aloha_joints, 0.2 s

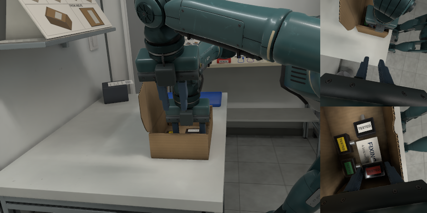R joints 97 -22 -99 56 -82 96 -15, 415 151 37, 1 -21 -98, -100 -4 -1, 57. L joints 131 71 -113 97 -55 94 -60, 415 328 201, 0 -38 -92, -100 -2 0, 26. Torso joints 382. Base. Camera 298 901 387, 24 -92 -31, -97 -23 -8
[2.295, 1.231, -1.968, 1.691, -0.952, 1.646, -1.046, 0.24, 1.688, -0.389, -1.721, 0.979, -1.431, 1.674, -0.256, 0.52, 0.382, 0.000, 0.000, 0.000]

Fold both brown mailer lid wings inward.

[2.295, 1.231, -1.968, 1.690, -0.952, 1.646, -1.046, 0.24, 1.753, -0.385, -1.671, 0.969, -1.398, 1.730, -0.268, 0.52, 0.382, 0.000, 0.000, 0.000]
